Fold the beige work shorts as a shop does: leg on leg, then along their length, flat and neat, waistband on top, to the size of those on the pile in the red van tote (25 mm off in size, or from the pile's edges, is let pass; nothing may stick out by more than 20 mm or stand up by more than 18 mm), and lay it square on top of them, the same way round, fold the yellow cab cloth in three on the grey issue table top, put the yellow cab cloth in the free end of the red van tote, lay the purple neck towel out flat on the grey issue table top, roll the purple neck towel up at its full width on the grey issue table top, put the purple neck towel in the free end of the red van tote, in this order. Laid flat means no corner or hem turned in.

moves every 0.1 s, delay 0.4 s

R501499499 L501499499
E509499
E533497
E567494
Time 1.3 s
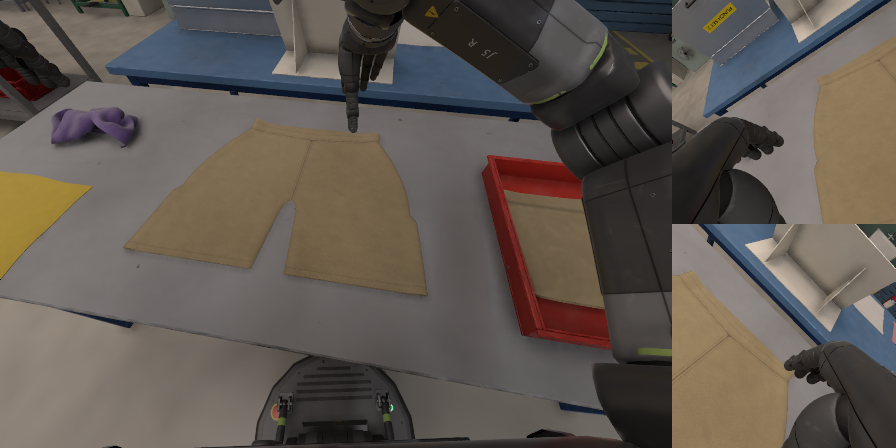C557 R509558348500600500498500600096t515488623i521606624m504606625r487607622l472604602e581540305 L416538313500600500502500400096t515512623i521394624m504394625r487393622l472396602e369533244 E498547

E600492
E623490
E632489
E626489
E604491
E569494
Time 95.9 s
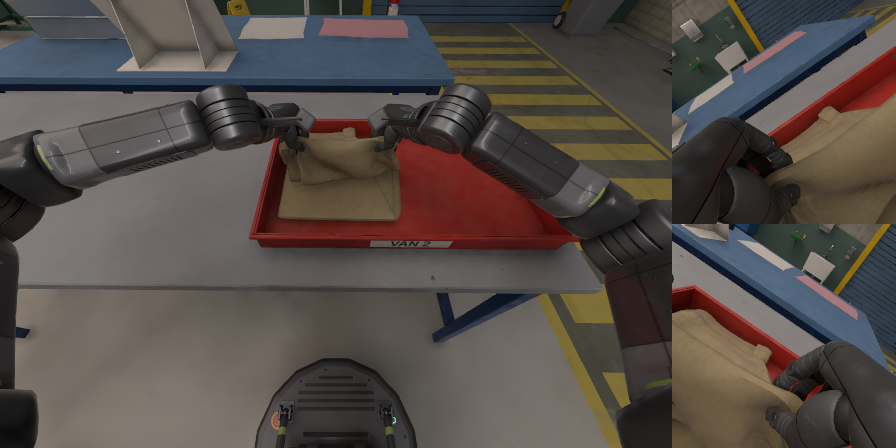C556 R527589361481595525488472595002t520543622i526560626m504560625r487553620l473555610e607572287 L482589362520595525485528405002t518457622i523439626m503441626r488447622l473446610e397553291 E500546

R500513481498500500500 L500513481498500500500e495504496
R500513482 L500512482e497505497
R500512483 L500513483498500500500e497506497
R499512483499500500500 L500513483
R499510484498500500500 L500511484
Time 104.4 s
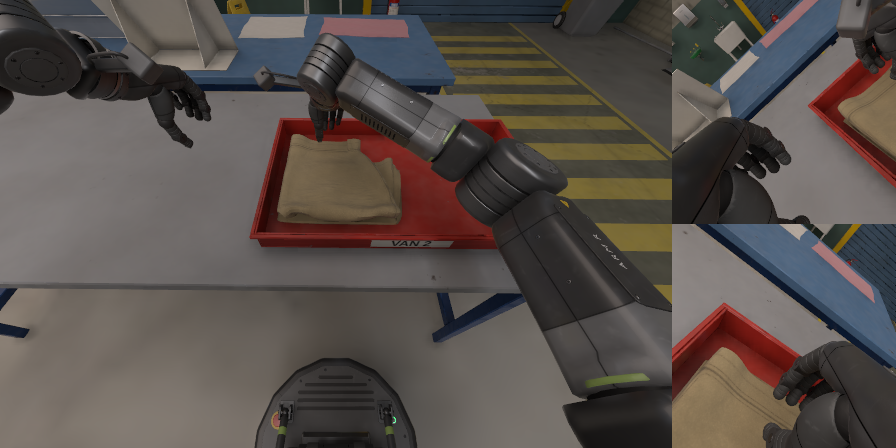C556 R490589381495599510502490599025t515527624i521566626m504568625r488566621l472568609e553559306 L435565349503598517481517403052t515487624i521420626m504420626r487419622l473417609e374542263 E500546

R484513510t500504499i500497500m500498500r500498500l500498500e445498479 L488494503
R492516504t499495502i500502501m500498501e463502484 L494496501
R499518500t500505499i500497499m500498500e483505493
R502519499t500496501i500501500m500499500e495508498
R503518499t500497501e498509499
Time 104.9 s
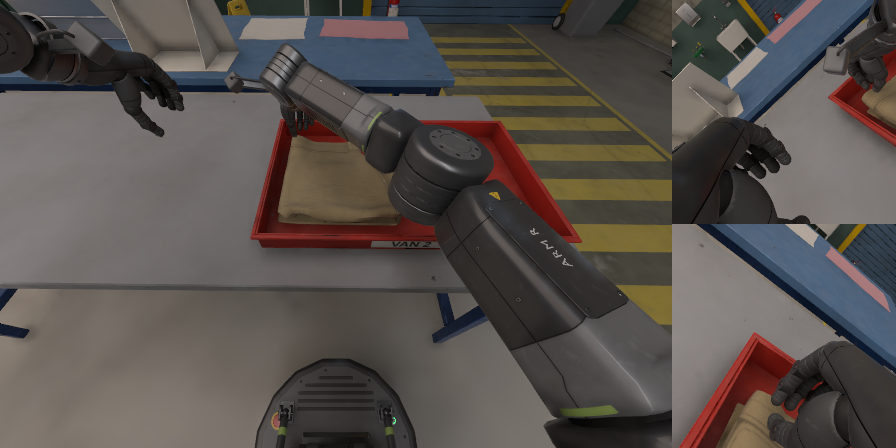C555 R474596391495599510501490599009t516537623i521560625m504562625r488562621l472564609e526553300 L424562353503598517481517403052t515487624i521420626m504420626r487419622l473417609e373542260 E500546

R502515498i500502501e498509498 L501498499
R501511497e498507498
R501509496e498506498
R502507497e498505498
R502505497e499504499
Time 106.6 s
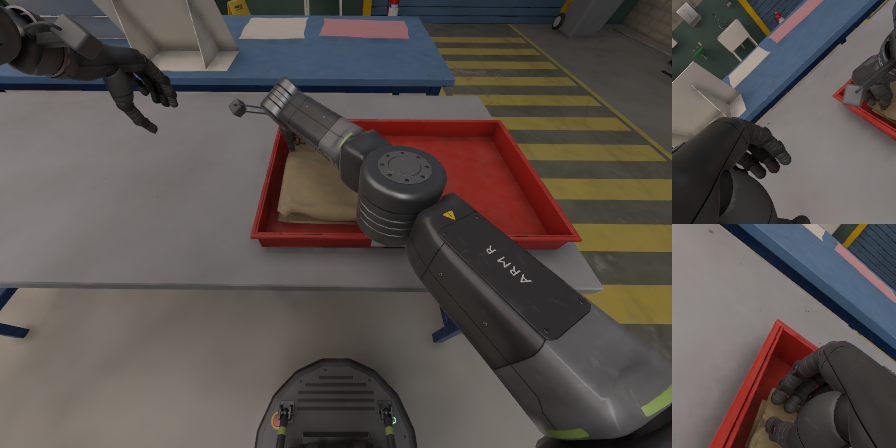C555 R473607392495599511501489599011t515534624i521561625m503560626r488561621l472563609e522557298 L422561353503598517481518403052t515487624i521420626m504420626r487419622l473417609e373542261 E500546

Rm501500500
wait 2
R502501498t498495501
R502497498m500501500
R502490498t498494501
R502483498m500501499
R502478498t499497500
R501478498t501501499i500501500m500502500r500502500l500502500
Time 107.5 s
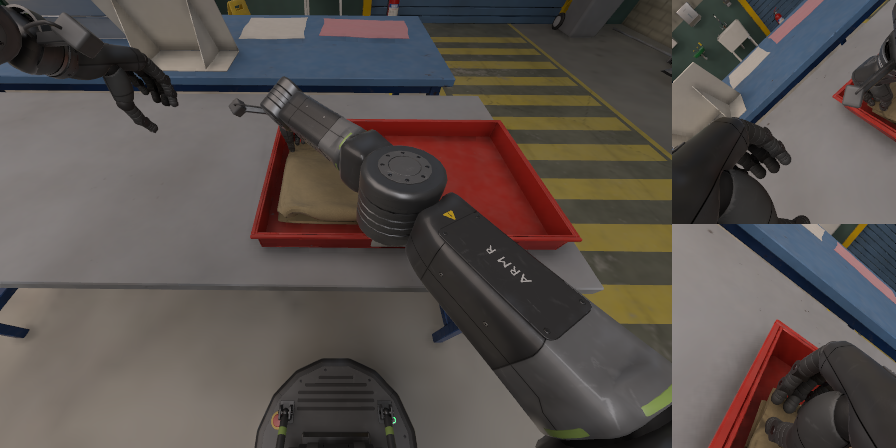C556 R473607392495599511502489599012t515534624i521561625m504560626r488561621l472563609e522557298 L423561353503598517481518403052t515487624i521420626m504420626r487419622l473417609e373542261 E500546

R502480498500499501500i500502500
R504482496501497501500i500502500m500502501r500502500l500503500
R509482494501495502500t500498500i500504500m500503500r500503500l500503500
R513483492501493502500t500499500i500502500e544490515
R517483489501493503500t500496500i500505500m500505500r500505500l500504500
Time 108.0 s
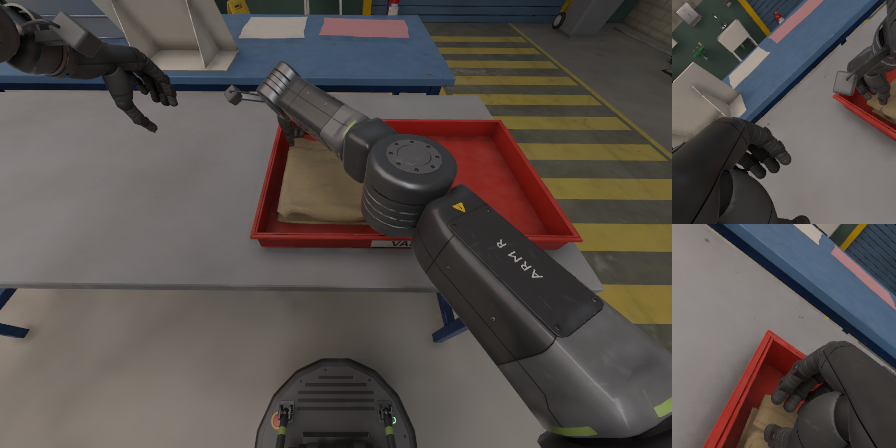C556 R473599392495599511502489599017t514529625i521561625m504562625r488562621l472564609e523552298 L423561353503598517481518403052t515487624i521420626m504420626r487419622l473417609e373542260 E500546

R521484485501493503500t500498500i500501500m500502500r500502500l500502500
R525483482501493503500t500494500i500505500m500505500r500505500l500505500
R529484480500493502500t500498500i500501500m500501500r500501500l500501500
R533485478500493502500t501494500i500506500m500506500r500506500l500506500
R536485477501493502500t501499500i500502500m500501500r500501500l500502500
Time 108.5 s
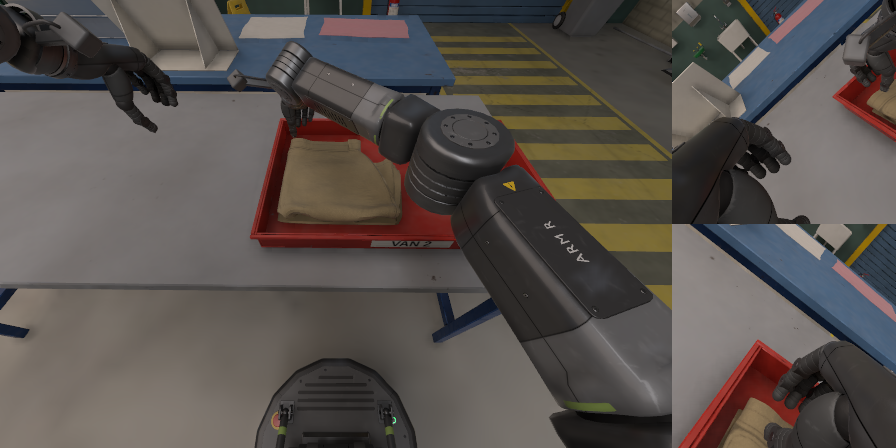C556 R477591389491599512493487599024t515527624i521567625m504567625r488567621l472569609e545548305 L423561353503598517481518403052t515487624i521420626m504420626r487419622l473417609e373542260 E500546

R539486475501493503500t500494500i500506500m500506500r500506500l500506500e556495493
R542486473501493503500t500499500i500501500m500501500r500501500l500501500
R545487470500493502500t500493500i500506500m500506500r500506500l500506500
R547489469500493502500t500499500i500501500m500501500r500501500l500501500
R542490473500494502500t500494500i500506500m500506500r500506500l500506500
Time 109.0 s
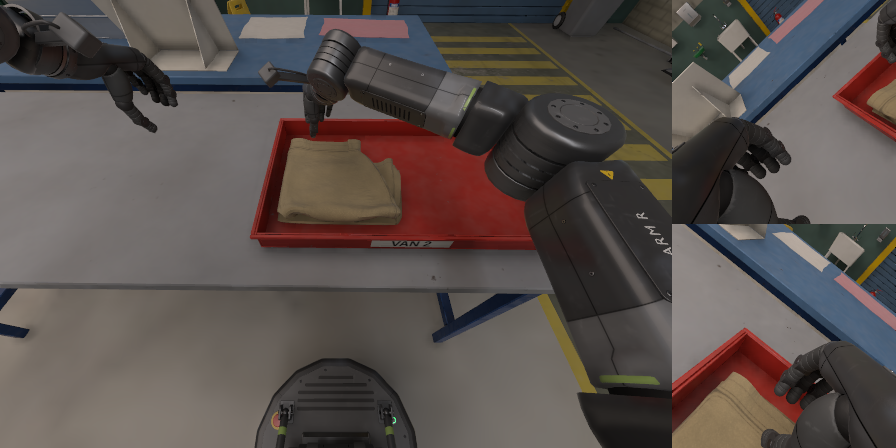C556 R492584380486598513482485597034t515522624i521571625m504572625r488572621l472574610e573546305 L422561353503598517481518403052t515487624i521420626m504420626r487419622l473417609e373542260 E500546

R533493478500495502500
R519496487e520497489
R509499494e510497494
R502499498
hold
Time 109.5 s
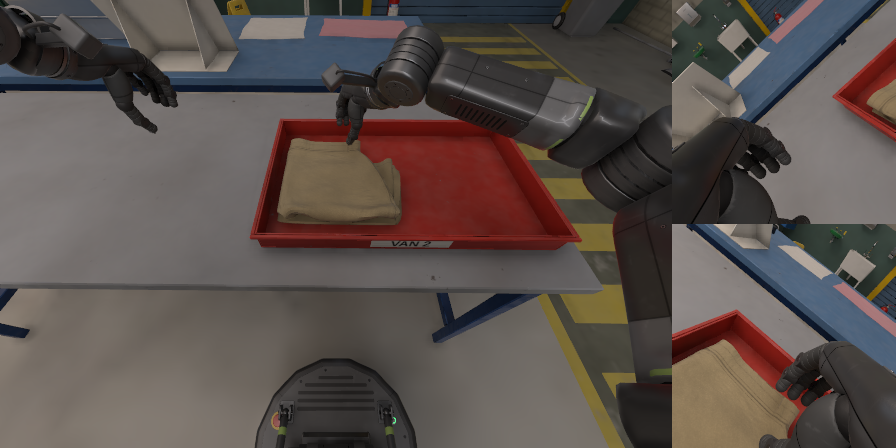C556 R512579367481597513473482595047t515516624i521578625m504578625r488578622l472581610e597546296 L422561353503598517481518403052t515487624i521420626m504420626r487419622l473417609e373542260 E500546

hold
R504498492499501500500t500501500i500499500m500499500r500499500l501499499 L513502495499500500500t500499500i500501500r500501500l500501500
R508499484498502499500t500503500i500497500m500497500r500497500 L526506490498500500500t500497500i500503500m500503500r500503500l500503500
R512499474497503499500t500505500i500498500m500499500l500497500 L541511485496500499500t500494500m500502500
R514501468495503498500t501512499i500495500m500498500r500496500l500496500 L550514481495499498500t500498500m500502500
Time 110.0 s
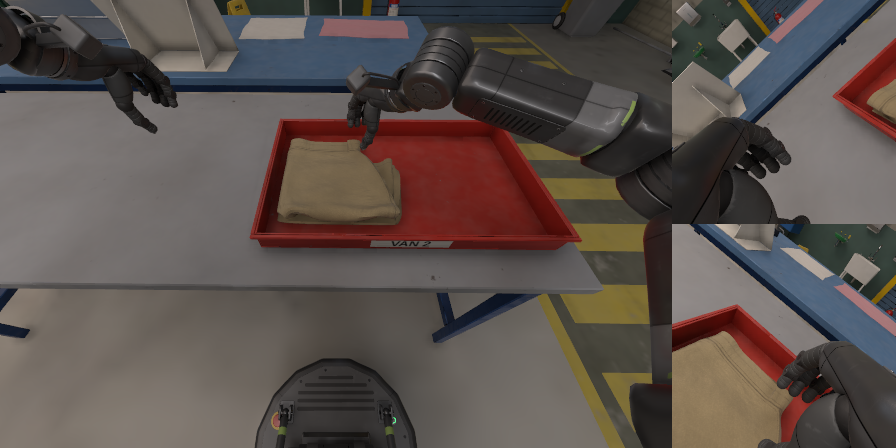C556 R515579364480597512471483594051t515514624i521580625m504580625r488581621l472583610e600545295 L422561353503598517481517403052t515487624i521420626m504420626r487419622l473417609e373542260 E500546

R514502466494504498500t500501500i500499500m500499500 L554517480494499498500t500496500i500503500m500502500r500503500l500503500
R513503467494504498500t501508498i500494499m500496499r500496500l500496500 L553519481494499498500t501488498i500508499m500505499r500505500l500504500e515494523
R512504470495504498500t500498500i500497500m500498500r500498500 L549519483493500498500t500499500i500501500m500501500e516496524
R511505473494504498500t500501500i500496500m500495500r500496500l500496500 L545519484494500498500t500491499i500506499m500504499r500504500l500504500e518496524
R510506476494504498500t499499501 L542519485494500498500t499502501i500501500m500502500l500502500
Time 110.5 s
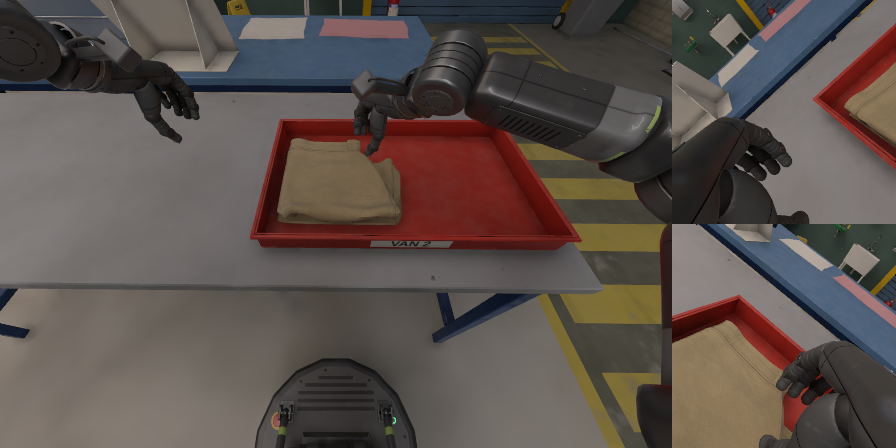C555 R519579354482598508475488596040t515522624i521576625m504578625r488577622l473579609e605544291 L438566348505599512482513402045t515483624i521423626m504422626r487422622l472420609e376542267 E500546

R508505479494504498500t500505500i500497500m500499500r500496500l500496500 L538519487494499498500t500498500i500502500m500501500r500504500l500504500
R507507482495504498500t501517496i500491498m500497499l500498500 L535520489493499498500t501488497i500507499m500504499
R505507485495504498500t500502500i500496500m500496500r500496500l500497500 L532520491494499498500t500498500i500504500m500504500r500504500l500504500
R503509488494503498500t499498501 L528521493494500498500l500503500
R502509492494503498500t499497502i500499501m500496501r500496500l500495500e495497503 L524521494494500499500t499502502i500502501m500503501r500504500l500505500
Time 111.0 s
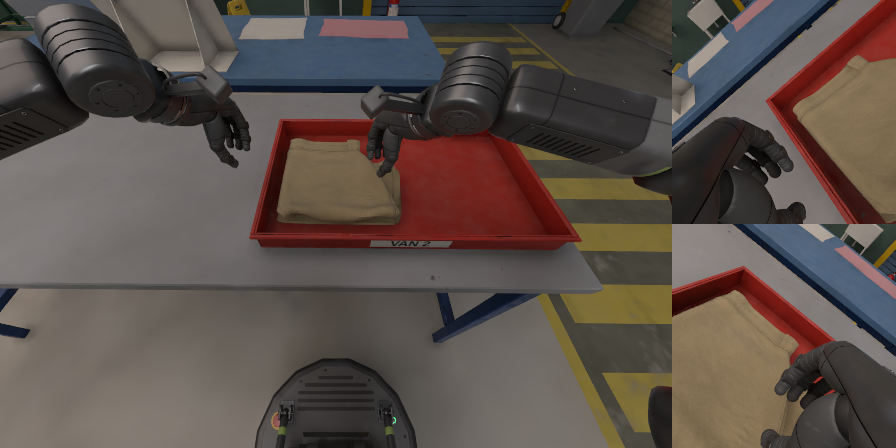C555 R524582341485599500481497598034t515523624i521571625m504572625r488572622l473574609e610544287 L460576340508600502483503401032t515475624i521430625m504427625r487428622l472426609e384541278 E500546

R500514495494502498500m500496500r500497500 L521522496494500500500m500504501
R500517498494501499500t500503500m500499500r500495500l500495500 L519523497494499500500t500497500i500505500m500504500r500505500l500505500
R500523498494500499500t501514496i500492498m500496499 L517523498494500500500t500497500i500503500m500505500
R500524499494500499500t500503500i500496500m500495500r500497500l500497500 L514523498494500501500t501493498i500504499m500502499r500504500l500503500
R500523498495500499500t500500501 L509520499496500501500t500499500i500502500m500502500e510505508
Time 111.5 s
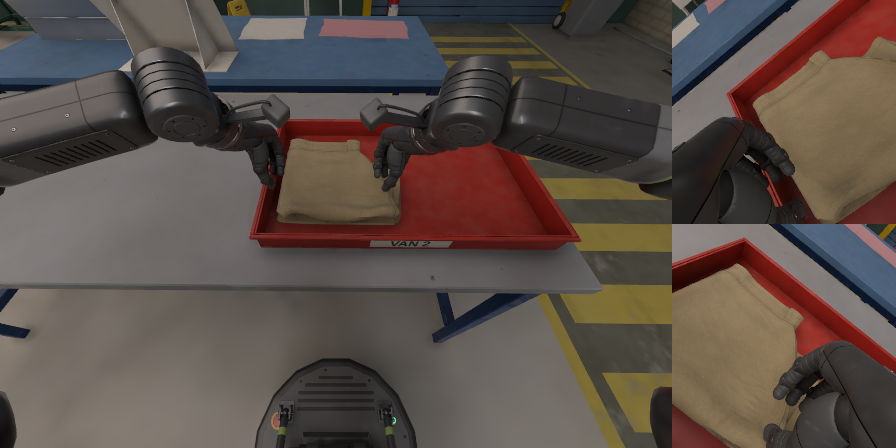C555 R526586335488599492487507599023t515528624i521566625m504568625r488566622l472568609e609543288 L474587336510599491484493402024t515472624i521435625m504432625r487434622l472432609e392544287 E500546

R500519499t500496501i500502500m500501500r500499500 L504518498497500501500t500496499i500503499
R500516498499500500500t501510497i500495498m500498499 L501514498t501487496i499508498m500504499
R499513498t500501500i500499500m500499500 L500513498t500501500i499500500m499500500
R500512498t501508498i500495499m500496499 L500511498t501494498i500503499m500503499r500505500l500504500
R500510498t501513495i499493498m500495499r500497500l500498500 L500510498t499507503i501495502m500500501r500500499l501500500
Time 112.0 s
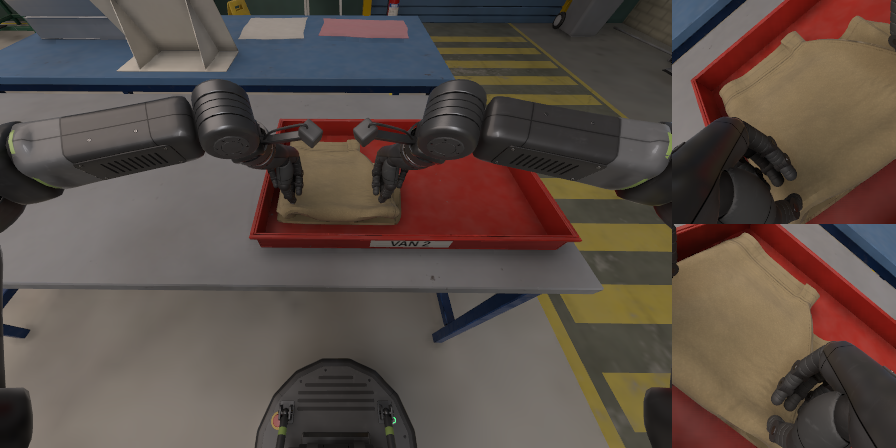C556 R526597334490598482488517598013t515534624i521561625m504562625r488562622l472564609e608548289 L481598335509598482485483403014t515467624i521440625m504437625r487439622l472437609e398548291 E500546

R500507498t499495502i500503501m500500501r499500500l501500500 L500507498t500502501i501499500r500504499l500505500
R500504499t499490503r500501500 L500505499t500497500i500502500m500501500r500503500l500504500
R500502499l500501500 Lt500494498i500504499m500502499r500504500l500505500
Lt500497499i500502500m500501500
Lt500499500r500502500
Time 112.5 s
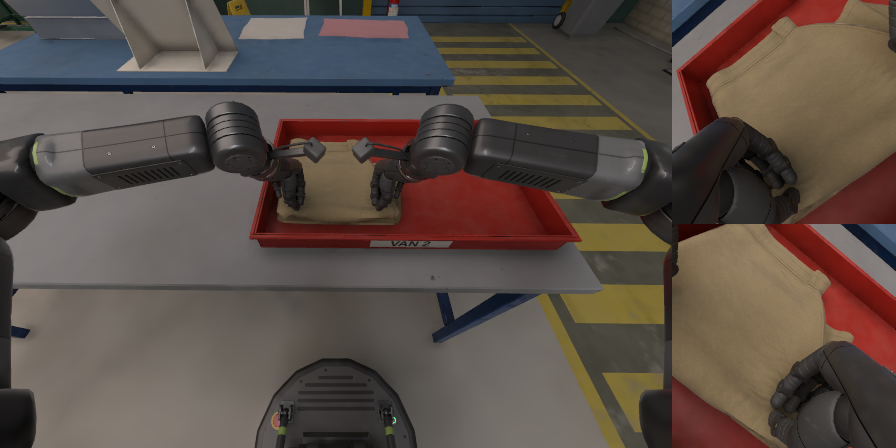C556 R526604334490598482488517598000t516544621i521555623m504558624r488560622l472562609e608551289 L481604334509598481485483403007t515463623i521442625m504440625r487441621l473438609e398550291 E500546

Lt500502501i500499501
Li500498501l500501500
R500499498 L500501497r500501500
R500499497m499501500 L500501496t499501500r500501500l500501500
R500499495 L500501494
R500499494 L500501493
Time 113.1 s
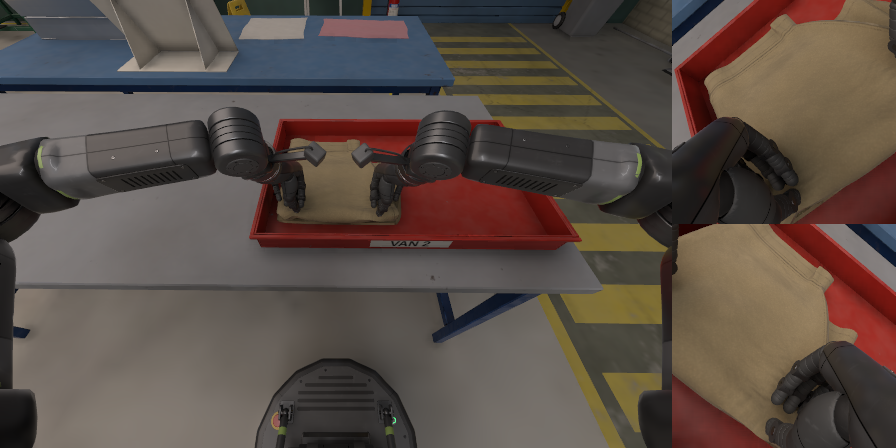C555 R526605334490598482488517598012t515533624i521561625m504560625r488561622l472563609e608552289 L481604335509598482485483403004t516462624i521445625m504441625r487446622l472444609e398551291 E500546

R500499494 L499501493t500501500
R500500494 L499501493
R500500495 L499501494
Rm501500500 L500501495
R500499498
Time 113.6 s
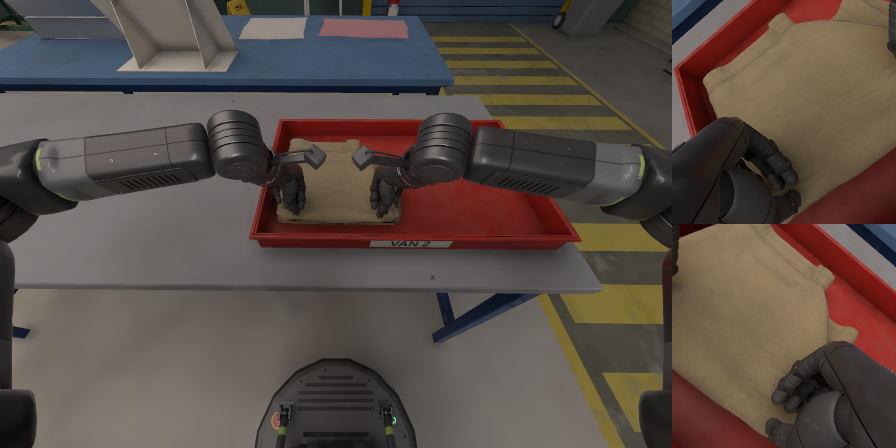C556 R526605332490598482488517598013t515533624i521561625m503561625r488562622l472563609e609552289 L481605333509598482485483403006t515463624i521444625m504441625r487447622l472445609e397551291 E500546

hold
hold
hold
R500499498 L499500497
R500499497499500500500 L499500496499500500500
R500499495 L500500494
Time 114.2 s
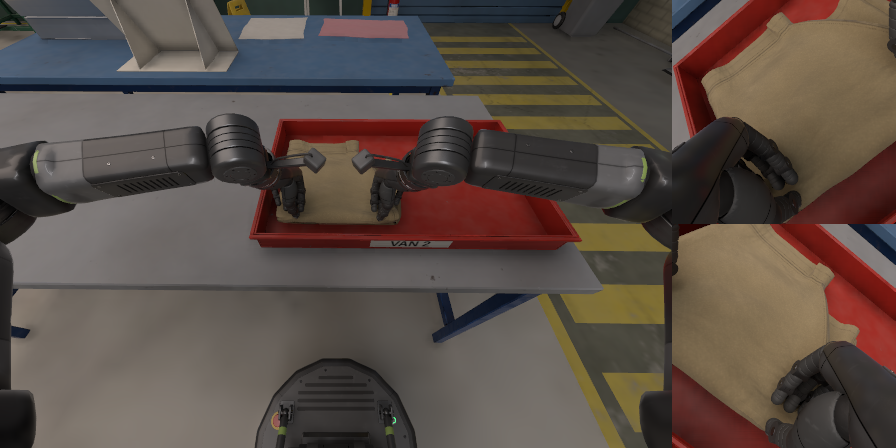C556 R526605331490598482488517598013t515533624i521561625m504561625r488562622l472563609e609552288 L481605332509598482485483403007t515464624i521444625m504440625r487447622l472445609e397551291 E500546

R499499493e500496500 L500500492
R499499492 L500501491499500500500
R500499493499500500500m499499500 L499500492
R500500494 L499500493
R500500495 L500500494499500500500t500503501i500496500m500499500r500491500l500494500
hold
R500499498 L500500497499500500500m500498501r500494500l500493500
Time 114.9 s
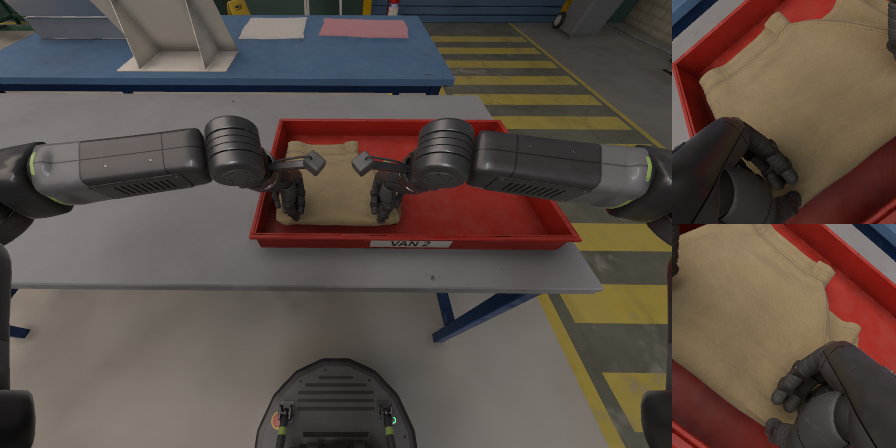C556 R526605328490598481488518598013t515533624i521561625m504561625r488562622l472563609e609551288 L481605329509598481484482403007t515464624i521443625m504441625r487447622l472445609e396551290 E500546

Rm501499500 Lr500497500
Ri500499500 L500500499
hold
Lm499500500
Rm500501500
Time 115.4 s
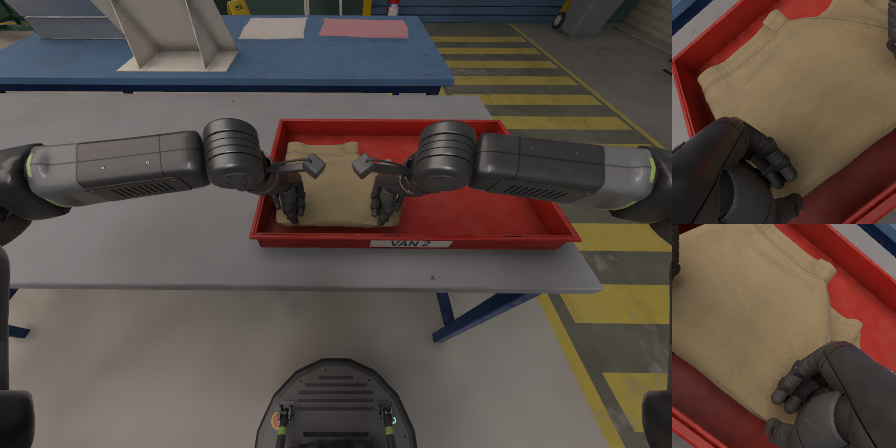C556 R526605327490597480488519598013t515533624i521561625m503561625r488562622l472563609e610551288 L481605328509598480485481403012t515466624i521440625m504439625r487439621l472438609e396551290 E500546

hold
R500498499 L500499499m500500501
R500495499 L499496499
R500490500 L499491499
R500485501501500500500 L500486500501500500500r500501500
R500482501502500500500t500498500i500502500m500502500r500501500l500502500 L500483501502500500500t500502500i500498500m500498500r500499500l500498500
R500483501503500500500 L500483501503500499500e498490498
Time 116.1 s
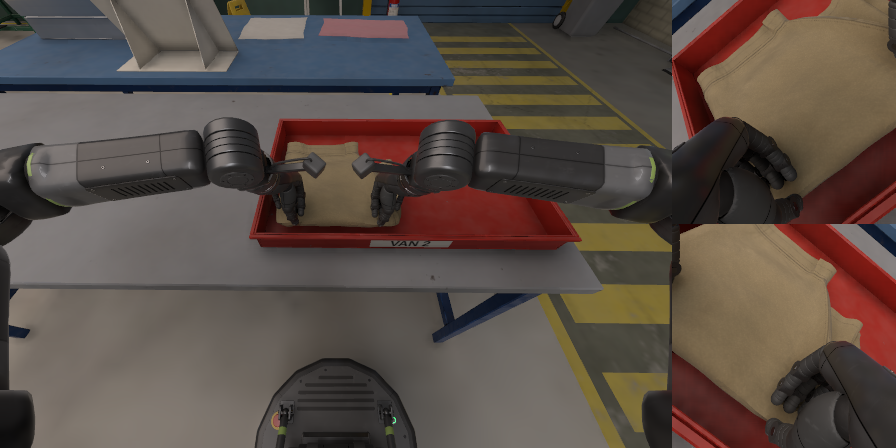C556 R526605327490597480488519597012t515533624i521560625m504561625r488562622l472563609e610551288 L481604328509598480485481403012t515467625i521440625m504439626r487438621l472437609e396551290 E500546

R501485501503500501500t500496500i500505500m500504500r500504500l500504500 L499484501503500499500t500504500i500496501m500496500r500496500l500497500
R501486502504500501500 L499485502504500499500t500504500l500497500
R502486502504500501500t500496500i500504500m500504500r500504500l500504500 L499486502504500499500i500497500m500497500r500497500l500497500
R503486502504500501500t500496500i500504500m500504500r500504500l500503500 L498486503504500498500t500504500i500496500m500496500r500496500l500496500
R504487502504500502500t500496500i500504500m500504500r500504500l500504500 L497487503504500498500i500497500m500498500r500498500
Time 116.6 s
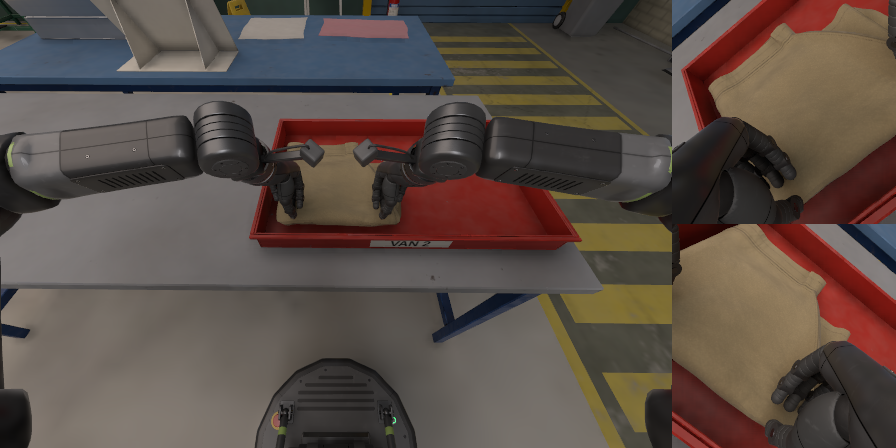C555 R526598328490598483488516598017t515531624i521563625m504563625r488563622l472566609e610548288 L481598328510598483484484402017t515469625i521437625m504437626r487437621l472435609e396547290 E500546

R504487503505500502500t500496500i500504500m500504500r500504500l500504500 L496487503505500498500t500505500i500495500m500496500r500495500l500495500
R505488503505500501500t500496500i500503500m500503500r500503500l500504500 L496488502505500499500t500503500i500498500r500498500l500498500
R506488503504500501500t500495500i500504500m500504500r500504500l500504500 L496488503504500499500t500505500i500495500m500494500r500495500l500495500
R507489504504500501500l500503500 L496489504504500499500t500502500i500498500m500498500r500498500l500498500
R507490504504500501500t500495500i500505500m500505500r500505500l500505500 L495490505504499498500t500506500i500494500m500495500r500494500l500494500
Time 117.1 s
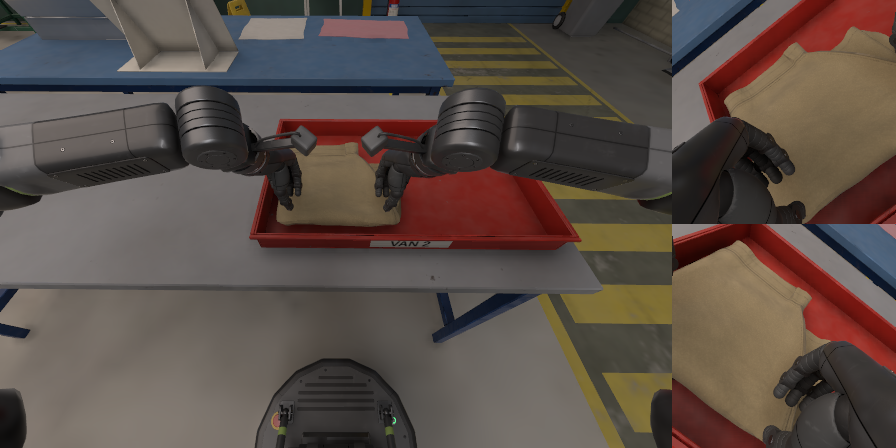C555 R527592330487599490488509599029t515525624i521569625m504569625r488570622l472572609e612546285 L480592330512599489484491402028t515475625i521432626m504432626r487431621l472429609e394546288 E500546

R507491504504500501500 L495491504504500498500t500503500i500498500m501498500r500498500l500498500
R508492504504500501500t500495500i500505500m500505500r500505500l500505500 L494492504504500499500t500506500i500494500m501494500r500494500l500494500
R508493504504500501500 L494493504504500499500t500502500i500498500m500498500r500498500l500498500
R507494504504500501500t500496500i500504500m500504500r500504500l500503500 L495495504504500499500t500505500i500495500m500495500r500495500l501495500
R505496503 L497496503
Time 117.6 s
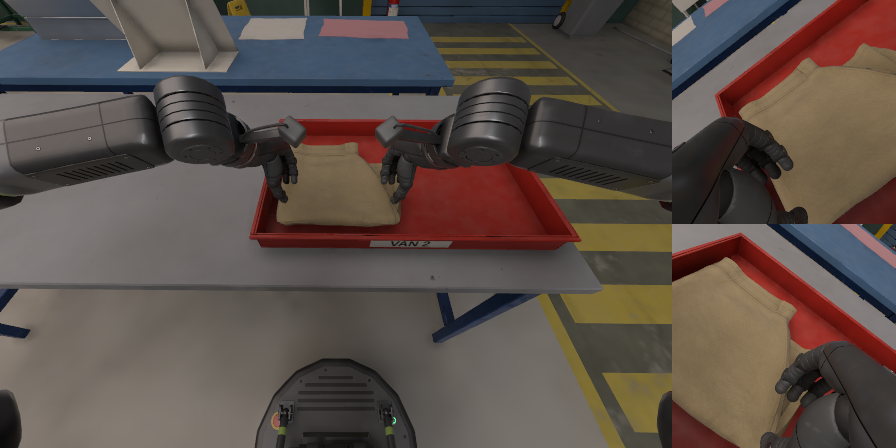C555 R530587332486599497488502599042t515519624i521575625m504575625r488576622l472578609e615546283 L477587333515599496484499401041t515481625i521425626m504425626r487425622l472423609e391545286 E500546

hold
hold
hold
hold
hold
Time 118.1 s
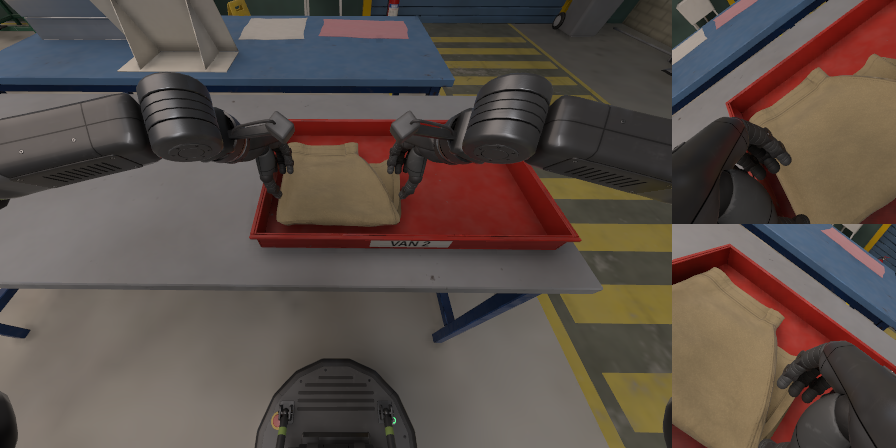C555 R533585334484599501488497599051t514514624i521580625m504580625r488581622l472582609e618546280 L476585335516599501484503401052t515486625i521420626m504420626r487420622l473417610e389545284 E500546

hold
L499500498
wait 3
B500501500
B500503500
B500507501
B501511501
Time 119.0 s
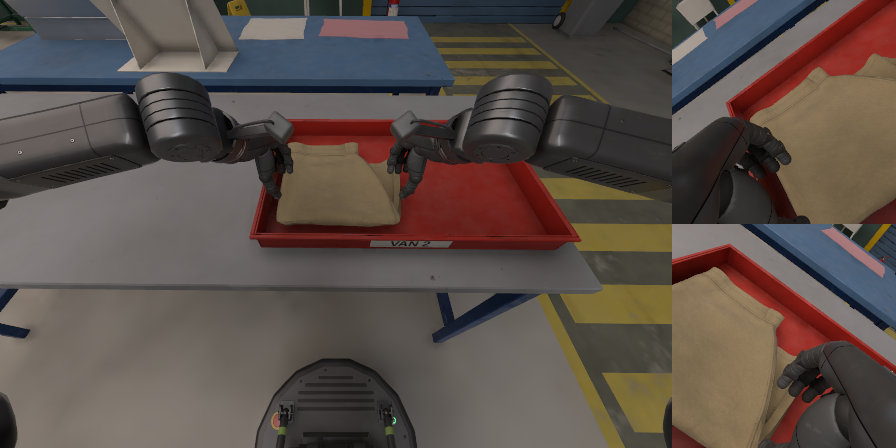C555 R533585334484599501488497599052t514514624i521580625m504581625r488581622l472582609e618546280 L475585335516599501484503401052t515487625i521420626m504420626r487419622l473417610e389545284 E500546

B501515501
R498499499 B501519501
B501523502
B501526502
B501530502
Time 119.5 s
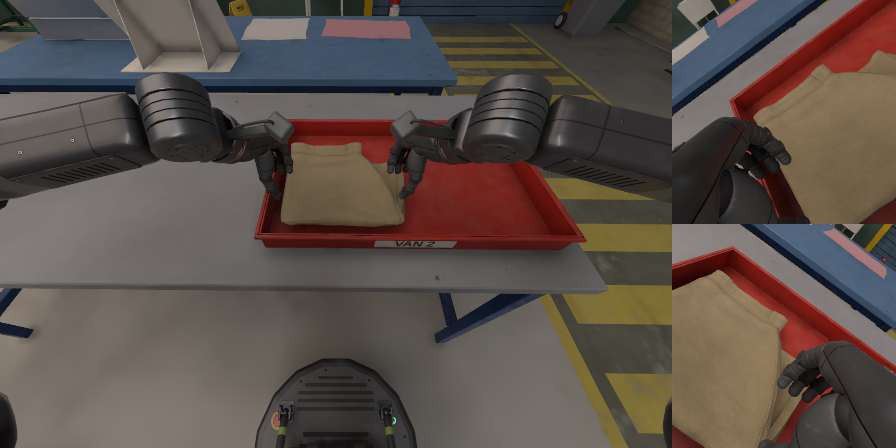C555 R533585334484599501488497599052t514514624i521580625m504581625r488581622l472582609e617546280 L475585335515599501484503401052t515487625i521420626m504420626r487419622l473417610e388545284 E500546

B502534502
B502538503
B502541503
B502545503
B503548503
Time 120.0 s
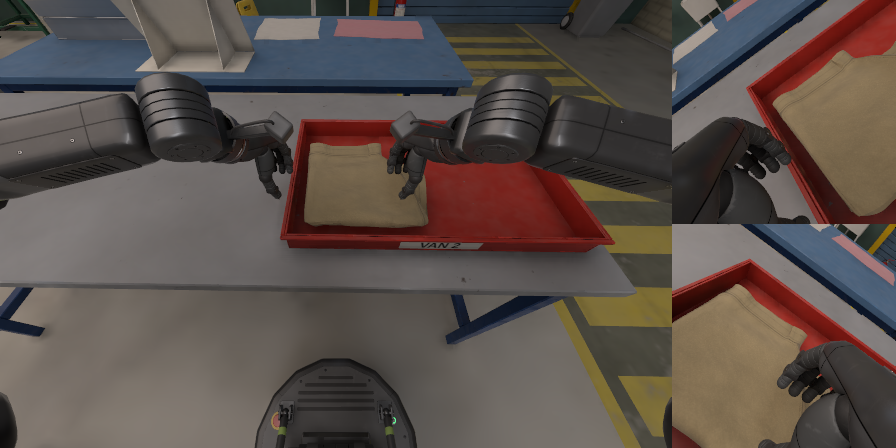C555 R533585334484599501488497599052t514514624i521580625m504581625r488581622l472582609e617546280 L475585335515599501484503401052t515487625i521420626m504420626r487419622l473417610e388545284 E500546

B503551504
B503554504
B503556504
B503559504
B503562504
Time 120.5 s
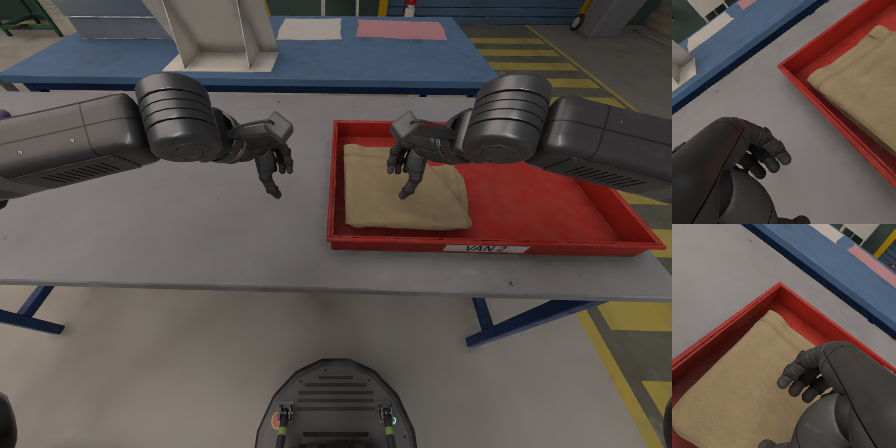C555 R533585334484599501488497599052t514514624i521580625m504581625r488581622l472582609e617546280 L475585335515599501484503401052t515487625i521420626m504420626r487419622l473417610e388545284 E500546

B503564505
B503566505
B503568505
B503570505
B503572505
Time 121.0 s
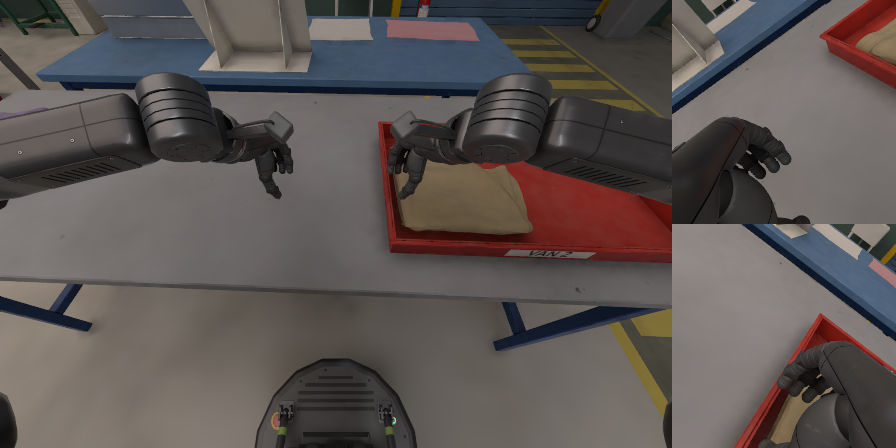C555 R533585334484599501488497599052t514514624i521580625m504581625r488581622l472582609e618546280 L475585335516599501484503401052t515487625i521420626m504420626r487419622l473417610e389545284 E500546

B504573505
B504574505
B504575505
B503576505
B503576506
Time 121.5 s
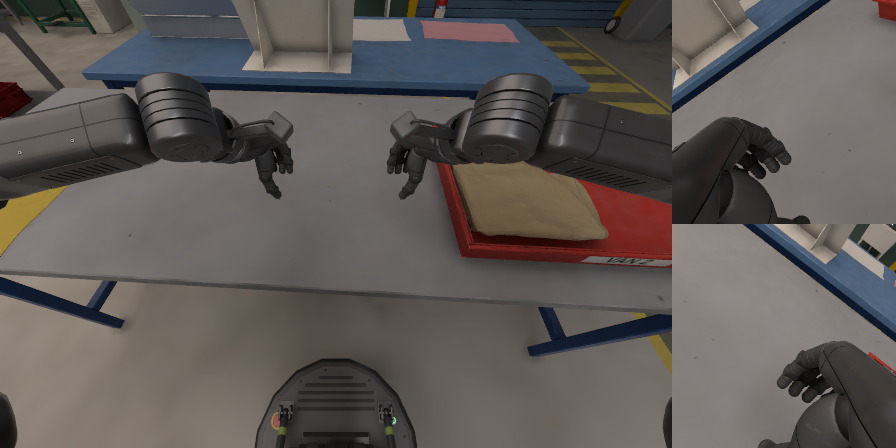C555 R533585334484599501488497599052t514514624i521580625m504581625r488581622l472582609e618546280 L475585335516599501484503401052t515487625i521420626m504420626r487419622l473417610e389545284 E500546

B504576506
B504577506
B504577505
B504577505
B504575505
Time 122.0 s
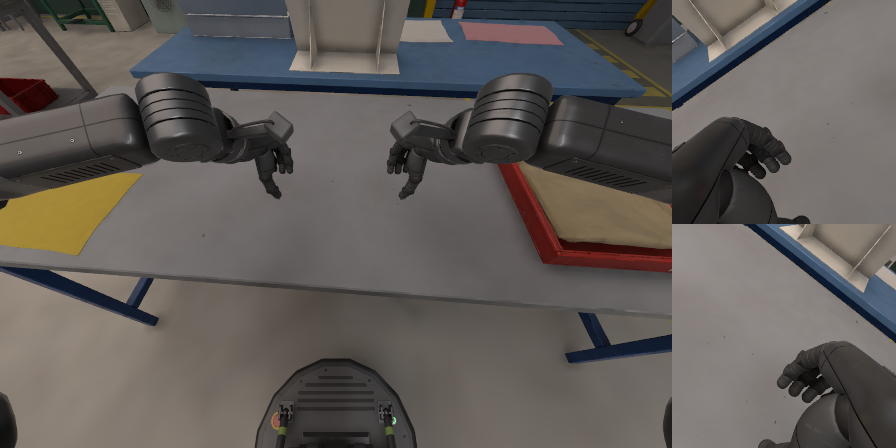C555 R533585334484599501488497599052t514514624i521580625m504581625r488581622l472582609e618546280 L475585335516599501484503401052t515487625i521420626m504420626r487419622l473417610e389545284 E500546

B503575505
B503574505
B503573505
B504572506
B503569505
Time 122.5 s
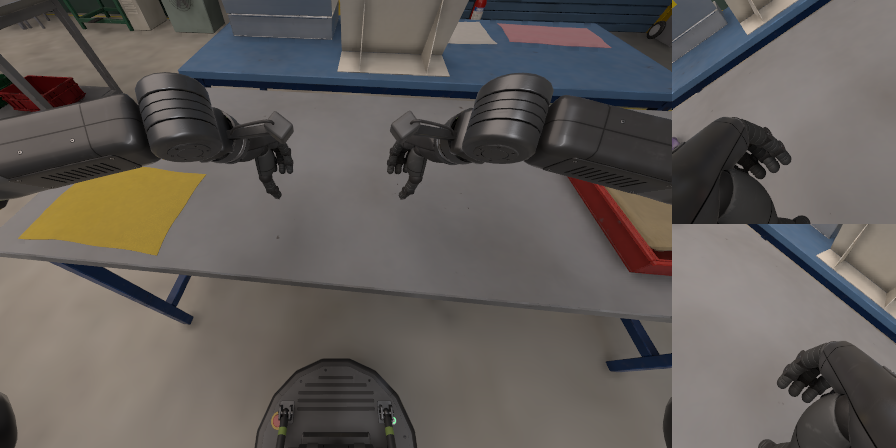C556 R533585334484599501488497599052t514514624i521580625m504581625r488581622l472582609e618546280 L475585335516599501484503401052t515487625i521420626m504420626r487419622l473417610e389545284 E500546

B503569505
B503567504
B504565505
B503562505
B503559504
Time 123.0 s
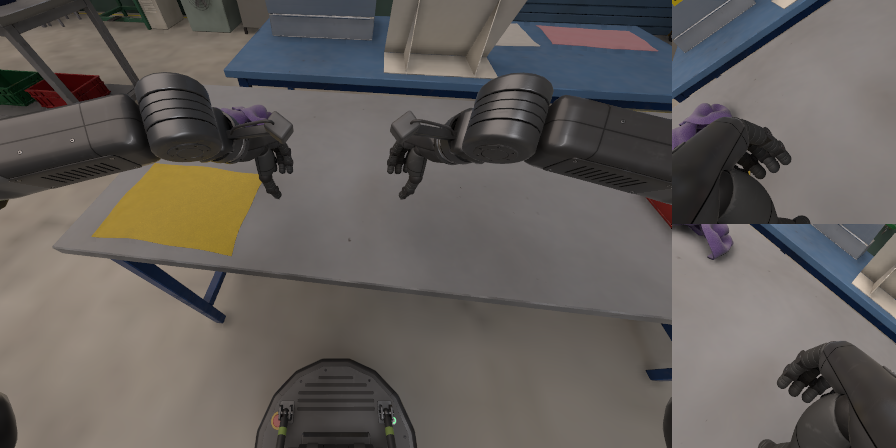C556 R533585334484599501488497599052t514514624i521580625m504581625r488581622l472582609e618546280 L475585335516599501484503401052t515487625i521420626m504420626r487419622l473417610e389545283 E500546

B503556504
B503553504
B502551504
B502549503
B502546503
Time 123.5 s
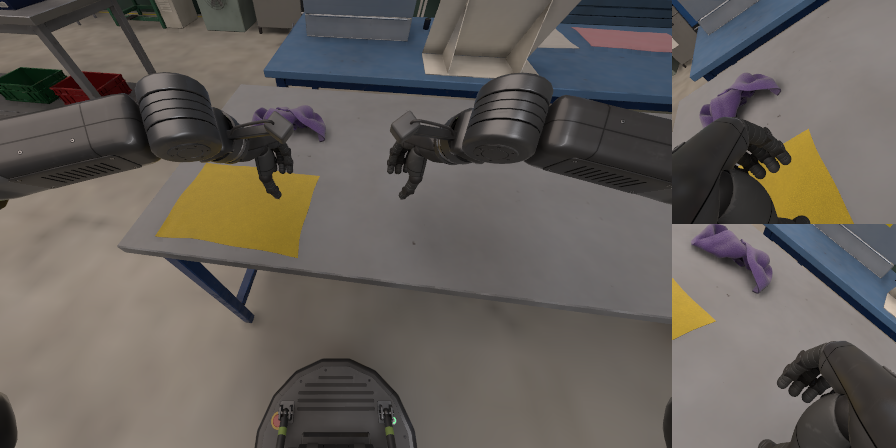C555 R533585334485599501488497599052t514514624i521580625m504581625r488581622l472582609e618546280 L476585335516599501484503401052t515487625i521420626m504420626r487419622l473417610e389545284 E500546

B502542503
B502538503
B502535502
B502531502
B501527502
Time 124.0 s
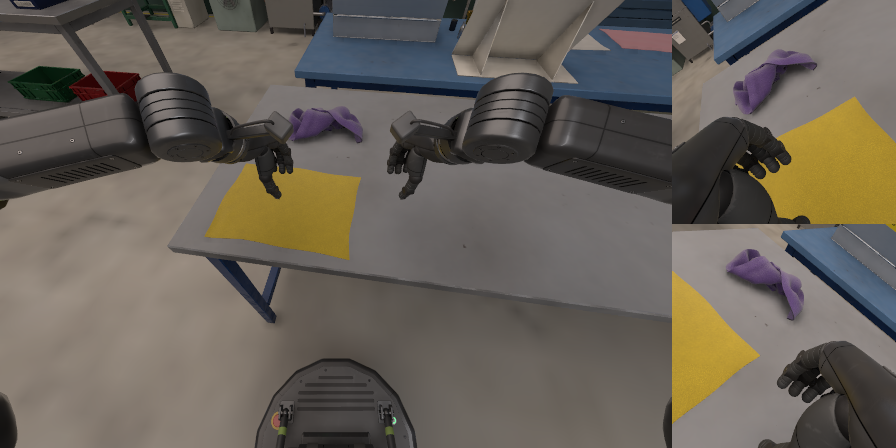C555 R533585334485599501488497599052t514514624i521580625m504581625r488581622l472582609e618546280 L476585335516599501484503401052t515487625i521420626m504420626r487419622l473417610e389545284 E500546

B501523502
B501520501
B501516501
B501511501
B501507501
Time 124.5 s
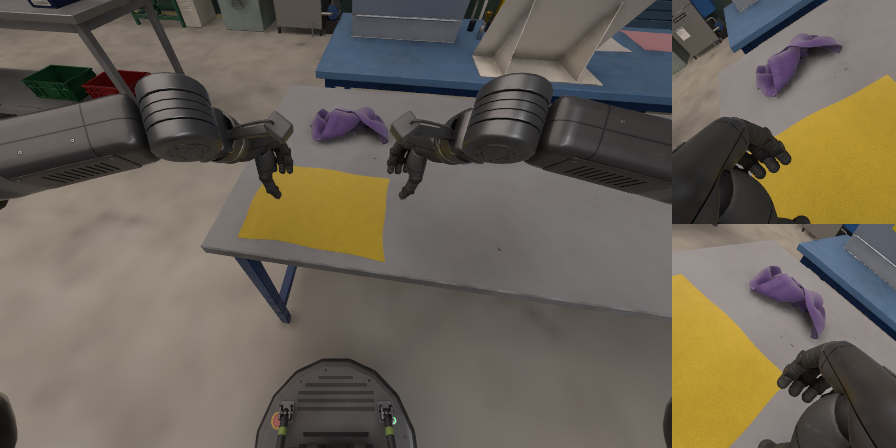C555 R533585334485599501488497599052t514514624i521580625m504581625r488581622l472582609e618546280 L476585335516599501484503401052t515487625i521420626m504420626r487419622l473417610e389545284 E500546

hold
hold
hold
R499499504500497500500 L500500497501504501500
R496500510501494499500i500499500m500499500 L499501496501508501500l500501500
